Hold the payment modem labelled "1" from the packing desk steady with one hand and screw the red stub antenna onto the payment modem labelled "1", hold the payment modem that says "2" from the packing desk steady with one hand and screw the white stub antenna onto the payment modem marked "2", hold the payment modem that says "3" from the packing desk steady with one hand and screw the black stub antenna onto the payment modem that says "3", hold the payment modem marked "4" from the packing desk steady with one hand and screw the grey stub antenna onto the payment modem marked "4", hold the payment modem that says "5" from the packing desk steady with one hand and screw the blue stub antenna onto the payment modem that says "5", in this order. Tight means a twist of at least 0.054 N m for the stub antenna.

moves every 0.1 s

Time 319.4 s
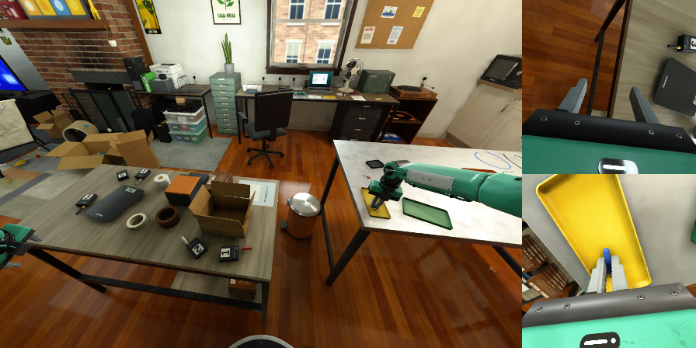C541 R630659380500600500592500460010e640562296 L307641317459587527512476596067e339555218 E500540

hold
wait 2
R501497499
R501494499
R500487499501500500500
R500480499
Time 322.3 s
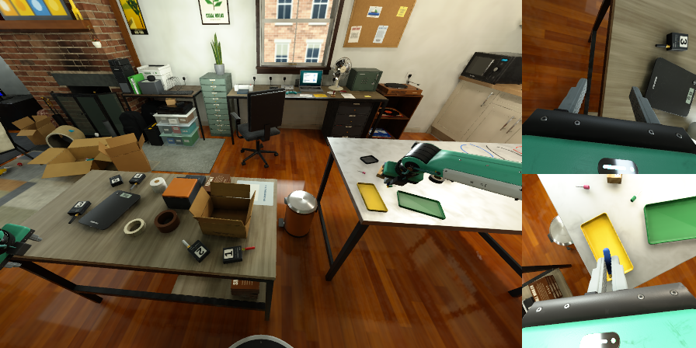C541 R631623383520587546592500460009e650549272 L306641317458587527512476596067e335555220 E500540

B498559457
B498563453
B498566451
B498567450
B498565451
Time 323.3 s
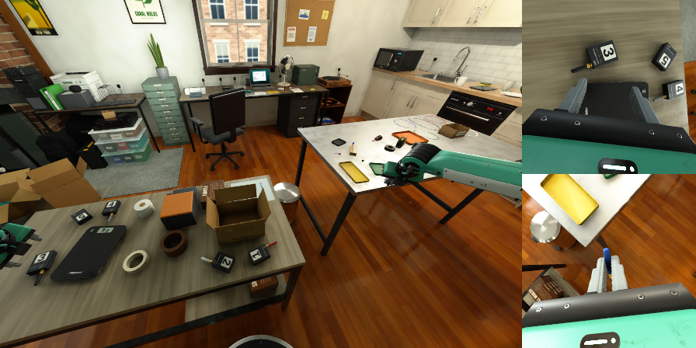C541 R632623383521586546592499460009e654549274 L308642317459587527512476596067e340555218 E500540

B499517487
B499507494
B497506495
B494514490
B490524483
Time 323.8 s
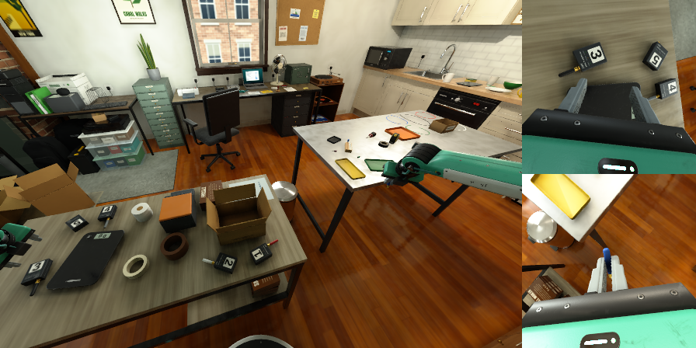C541 R631624383520587546591500460009e651549273 L306640316458587527512476596067e337555217 E500540

B487533476
B483542470
B481549465
B479554461
B477558457
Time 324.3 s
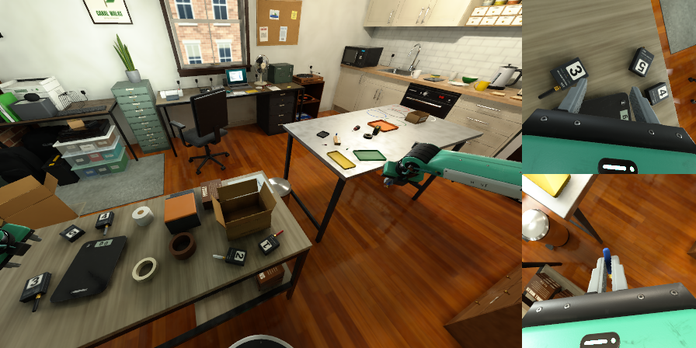C540 R632623383521586546592499460009e653549274 L307641317458587527512476596067e338555218 E500540

B476562454
B476564453
B475565453
B475563454
B477561455
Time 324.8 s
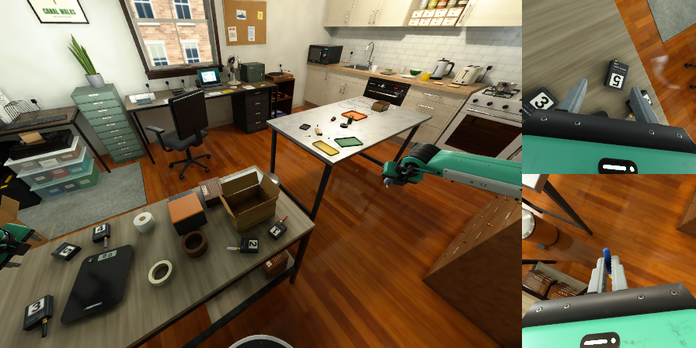C540 R632623383521586546592499460009e653549274 L307641317459587527512476596067e339555218 E500540

B479556458
B480551462
B482544467
B485537473
B488529479
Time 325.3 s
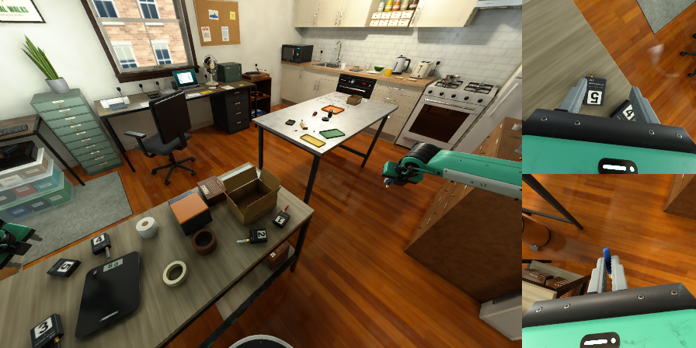C540 R632623384521586546592499460009e654549275 L307641317459587527512476596067e339555218 E500540

B492520486
B496510493
hold
hold
hold
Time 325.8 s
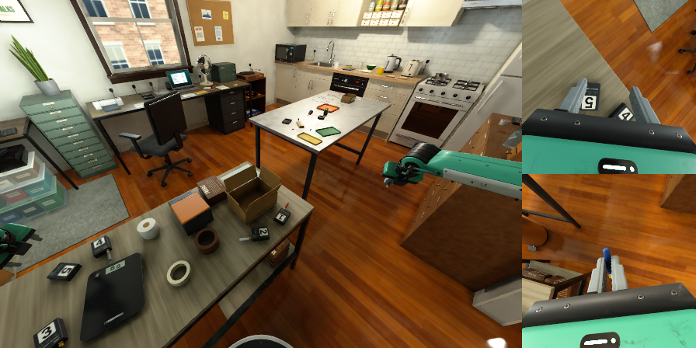C541 R632623383521587546592499460009e653549274 L307641317459587527512476596067e339555218 E500540

hold
hold
hold
hold
L501499499500500500513
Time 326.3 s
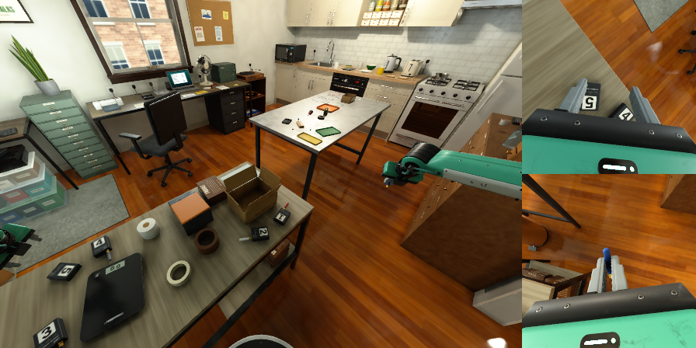C541 R632623383521586546592499460009e653549274 L307641317459587527512476596067e339555218 E500540

L501501499499500498500
L501504499497500496500
L502508498495500492500
L503512497492500488500
L504517497489500484500
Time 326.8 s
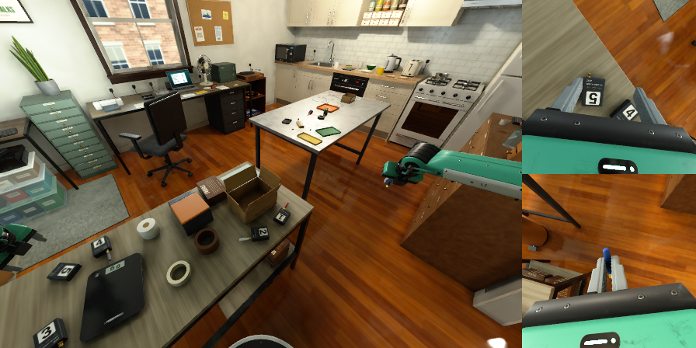C541 R632623383521586546592499460009e653549274 L307644316467592521509481598080e338556221 E500540

L505521497488500482500
L505524497489500483500
L504525497491500485500
L503526497493500489500
L503525498495500493500
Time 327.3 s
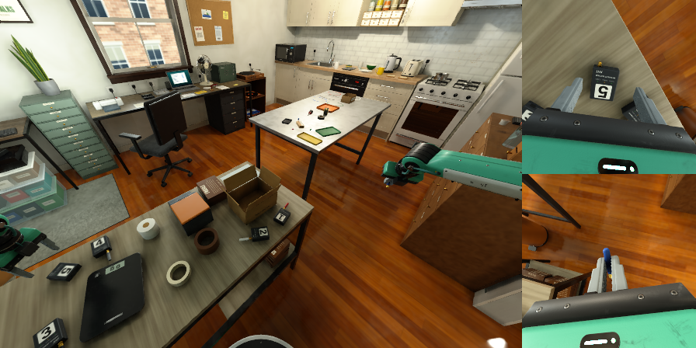C541 R632623383521586546592499460009e653549274 L310658315497600502506498600080e338562235 E500540

L502522499
L501518499
L500512498
L500507499
hold
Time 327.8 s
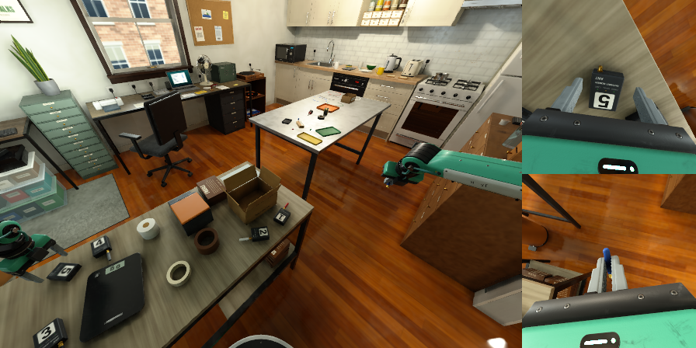C541 R632623383521586546592499460009e653549274 L310667315500600500506500600080e338565240 E500540

hold
hold
L501499499
hold
L501503498
L502507496500500499500
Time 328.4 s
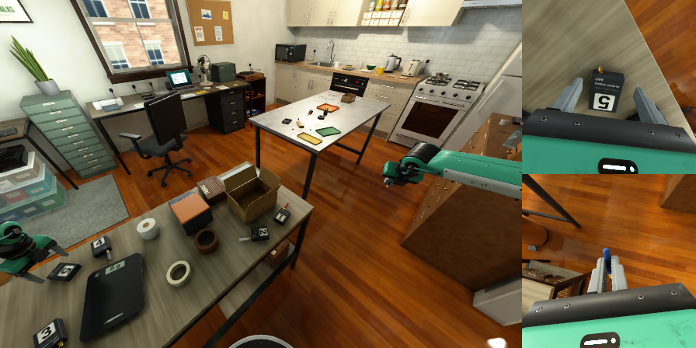C541 R632623383521586546592499460009e653549274 L310669315500600500506500600080e338565240 E500540

L502512497
L502514498
L501514498
L501512499
L500508499
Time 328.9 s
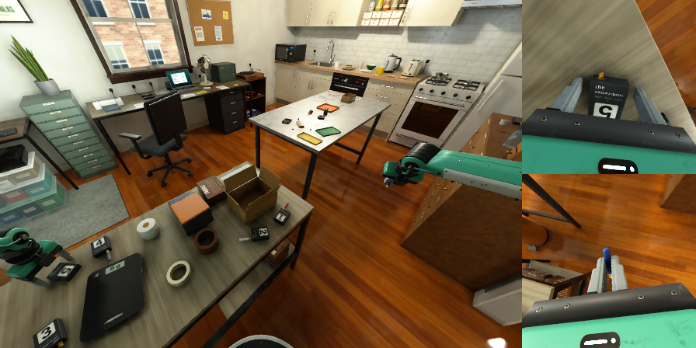C541 R632623383521586546592499460009e653549274 L311676314501600500506500600080e338567243 E500540

hold
L501500499
L501499499501500500460
L501499499501500500460
L501498500500500500460
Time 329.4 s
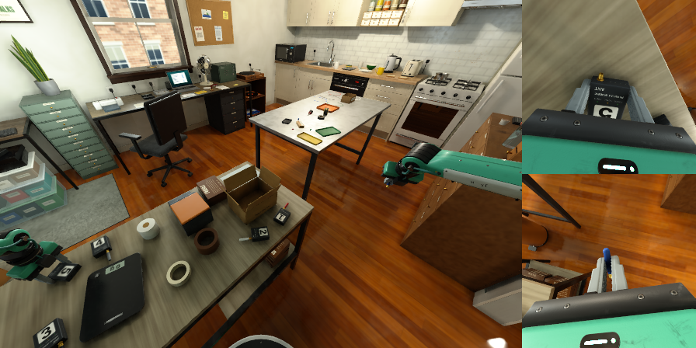C541 R632623383521586546592499460009e653549274 L311677314501600501506499600055e338568243 E500540

L500499500500500500460
L500499500500500500490
L501499499500500500490
L501499499500500500490
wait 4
L500496499
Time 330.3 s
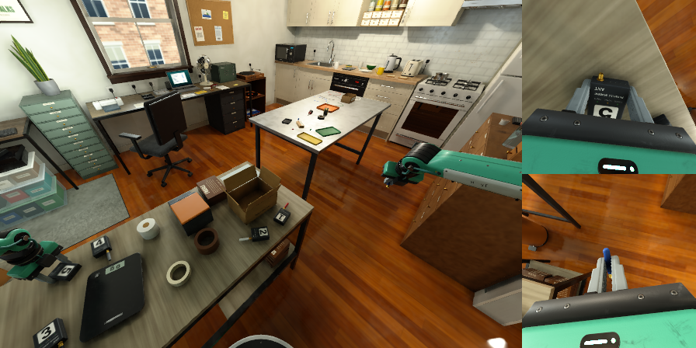C541 R632623383521586546592499460009e653549274 L311677314501600500506500600055e338568243 E500540

L500492499
L500485499
L501478499
L506471499500502499500
L512467501501505498500
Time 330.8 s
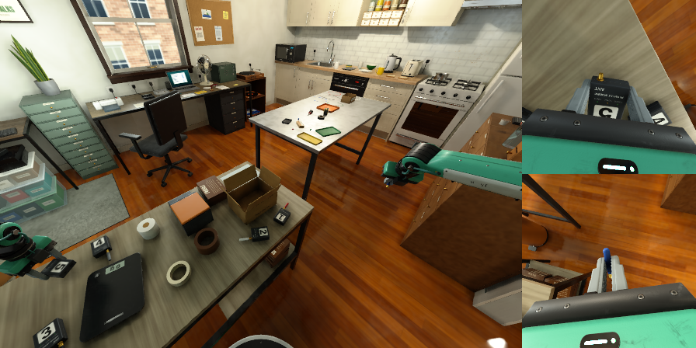C541 R632623383521586546592499460009e653549274 L312666314501600500508499600055e338565239 E500540

L522467503501510495500
L533470504501516492500
L545475505503521489500
R500499499 L553479507504525487500
R497498498501498501500 L559482507505527486500
